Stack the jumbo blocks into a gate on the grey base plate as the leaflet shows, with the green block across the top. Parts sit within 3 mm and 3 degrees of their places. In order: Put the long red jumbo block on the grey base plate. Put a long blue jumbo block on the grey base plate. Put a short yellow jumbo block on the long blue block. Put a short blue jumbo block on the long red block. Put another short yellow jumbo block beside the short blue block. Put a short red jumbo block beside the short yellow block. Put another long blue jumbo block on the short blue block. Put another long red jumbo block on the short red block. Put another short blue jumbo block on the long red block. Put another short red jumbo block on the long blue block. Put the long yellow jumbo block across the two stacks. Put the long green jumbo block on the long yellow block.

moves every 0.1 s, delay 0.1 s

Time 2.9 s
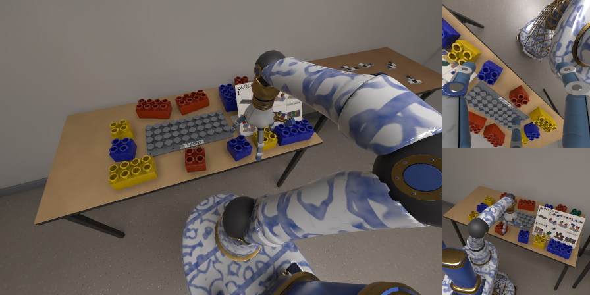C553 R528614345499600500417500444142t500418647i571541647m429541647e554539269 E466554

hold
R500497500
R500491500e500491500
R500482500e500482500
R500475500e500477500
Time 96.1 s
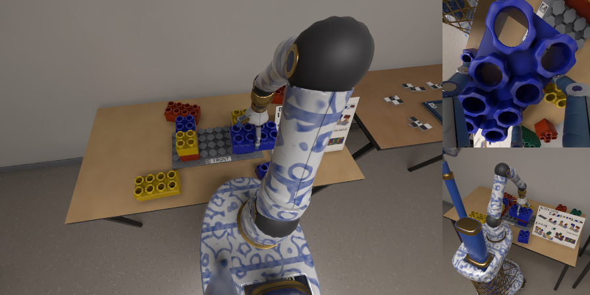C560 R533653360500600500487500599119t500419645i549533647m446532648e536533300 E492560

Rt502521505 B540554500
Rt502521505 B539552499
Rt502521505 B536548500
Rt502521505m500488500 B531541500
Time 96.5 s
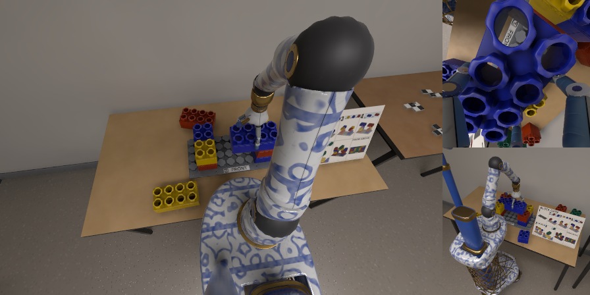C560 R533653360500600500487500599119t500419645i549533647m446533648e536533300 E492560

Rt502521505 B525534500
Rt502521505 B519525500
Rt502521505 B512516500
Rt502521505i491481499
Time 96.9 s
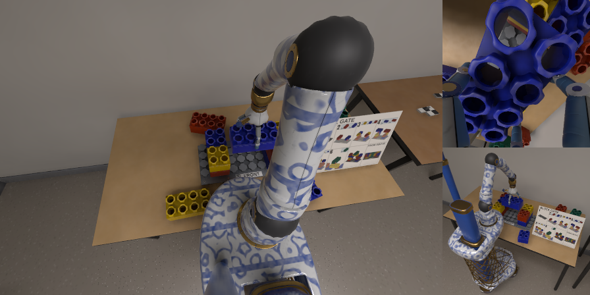C560 R533653360500600500487500599119t500419645i549533647m446533648e534533301 E492560

Rt502521505
Rt502521505
Rt502521505
Rt502521505
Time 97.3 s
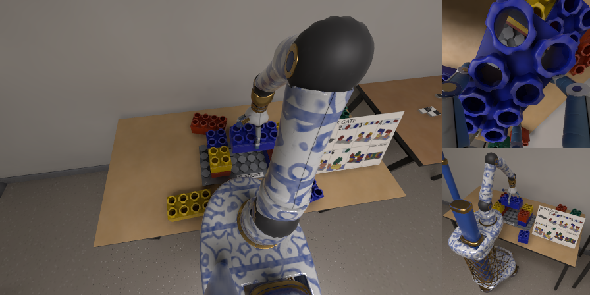C560 R533653360500600500487500599119t500419645i549533647m446532648e533533301 E492560

Rt502521505
Rt502521505
Rt502521505
Rt502521505
Rt502521505
Rt502521505
R495499500t502521505
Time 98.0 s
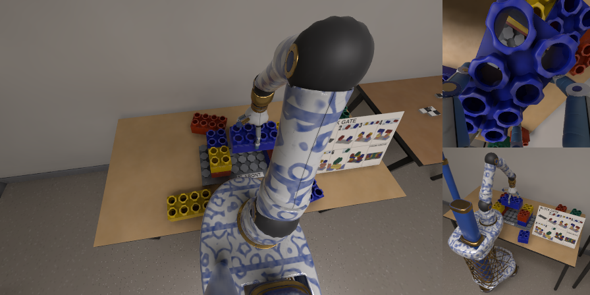C560 R533653360500600500487500599119t500419645i549533647m446532648e533533301 E492560

R488498500t502521505
R476497499t502521505
R463496499500499500500t502521505
R454496499t502521505
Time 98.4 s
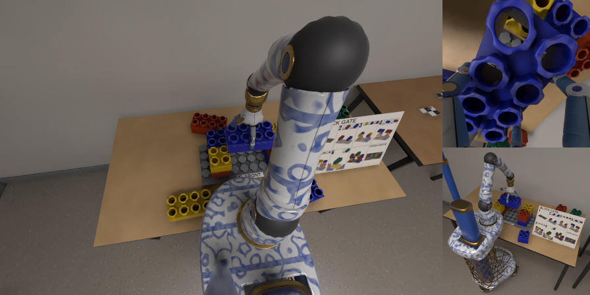C560 R526652360500600500487500599119t500419645i549533647m446532648e532533301 E492560

R451495499500499501500t502521505m501488500
R450496498501499501500t502521505
R451498498t502521505
R458504499500499501500t502521505
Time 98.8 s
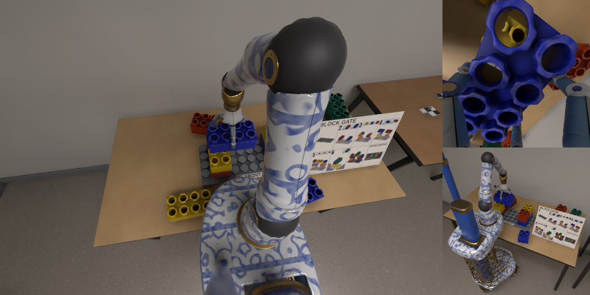C560 R503651359500600501485499599119t500419645i549533647m446532648e524534301 E492560

R469512500t502521505
R481515500t502521505
R490513499t502521505
R497507499t502521505
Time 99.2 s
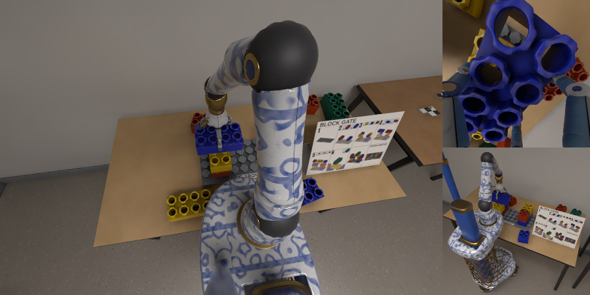C560 R494656359499600501485499599119t500419645i549533647m446532648e520536305 E492560

Rt502521505
Rt502521505
Rt502521505
Rt502521505
R500501500t502521505
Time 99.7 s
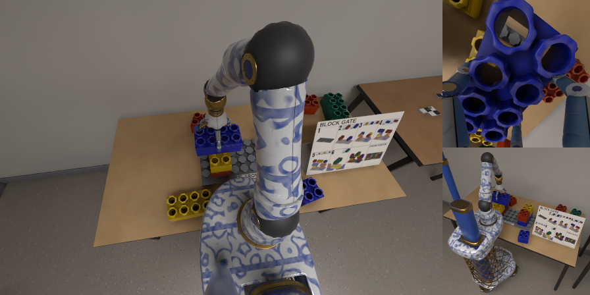C560 R493657359499600501485499599119t500419645i549533647m446532648e519537306 E492560

R500503500t502521505
R500505500500499500500t502521505
R500505500t502521505
R500505500t502521505
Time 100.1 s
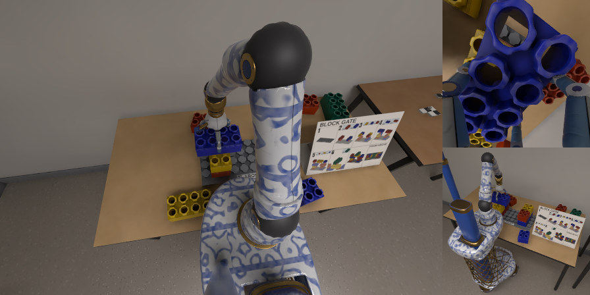C560 R493659359499600501484499599119t500419645i549533647m446532648e519537307 E492560

R500505500t502521505
R501505500t502521505
R501505500t502521505
R500505500t502521505
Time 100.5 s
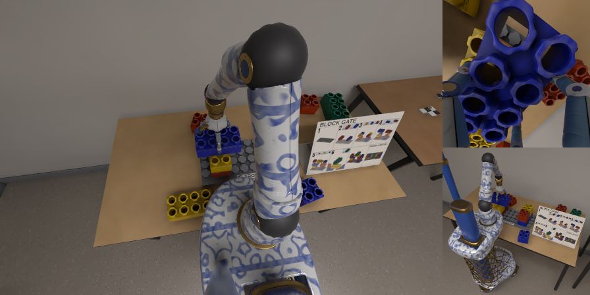C560 R494662359499600501484499599119t500419645i549533647m446532648e518538309 E492560

R500505500t502521505
R500505500t502521505
R500505500t502521505
R500505500t502521505
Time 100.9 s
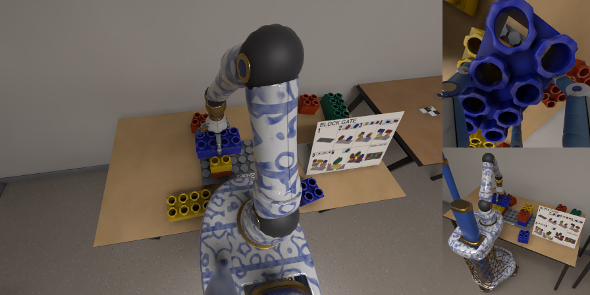C560 R493664359499600501484499599119t500419645i549533647m446532648e518539310 E492560

R500503500t502521505
Rt502521505i492481499
R500499500t502521505
Rt502521505
Rt502521505
Rt502521505
Rt502521505
Rt502521505
R500501500t501511503i494493500m501495500
Rt500499500i500500501m500500501
R500502500i501500500m499500500
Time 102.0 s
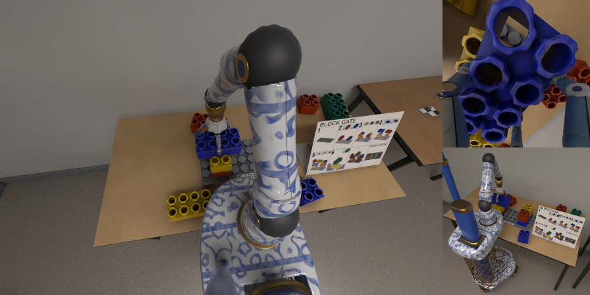C560 R493665359499600501484499599120t500418645i548534647m446533648e517540311 E492560

Rt500498500i502500500m498500500
Rt500499500i503500500m498500500
Rt500499500i503500500m497501500
R500501500501500500500t500499501i515504499m489505499
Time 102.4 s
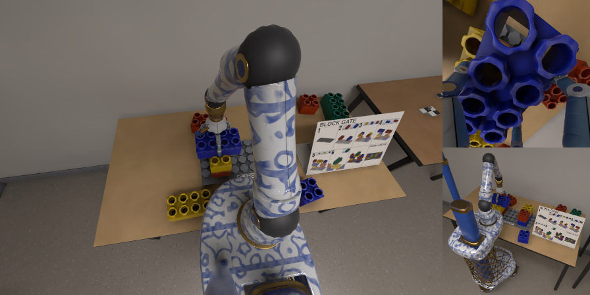C560 R493665359499600501484499599126t500414644i550535647m444534648e517540311 E492560

R500500500t500495499i525509497m483508498
Rt500493496i529511494m482509495
Rt500488491i519508493m485508493
Rt500493494i508503495
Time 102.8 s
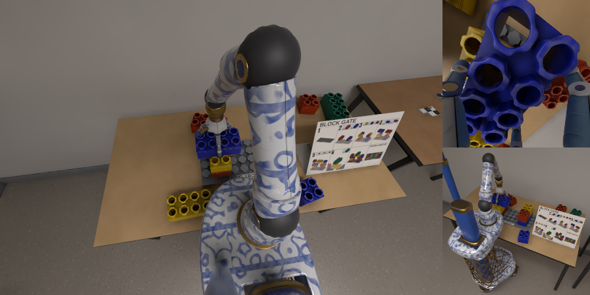C560 R493665359499600502484498599142t500409642i576545644m427542645e517540311 E492560

Rt500499499i501500498
Rt500504503
Rt500505503
Rt500503502
